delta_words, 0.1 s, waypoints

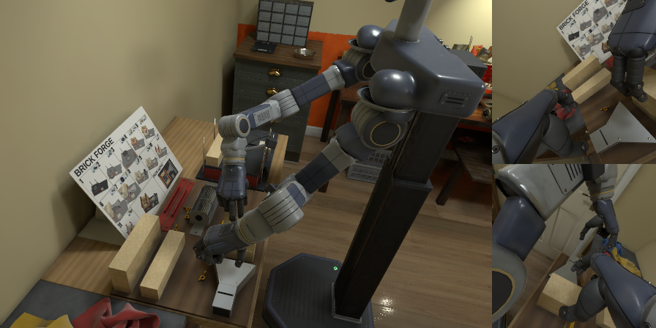R 40 643 645, 20 98 -4, -17 0 -99, 70, tips 15 4 124, 24 89 125, 6 90 126, -10 40 66, -21 39 60. L -8 639 483, 0 100 0, 98 0 -22, 65, tips 15 -7 124, 23 -87 125, 6 -87 125, -10 -40 66, -21 -39 60. Base. Camera 832, 5 59 80, 100 -8 0

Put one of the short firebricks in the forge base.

R down 15 cw 1 close 1t500501500i500500500m500500500r500500500l500500498 L right 0 tipaway 0 open 1t500500500i500500500m500500500r500500500l500500500 B500499500
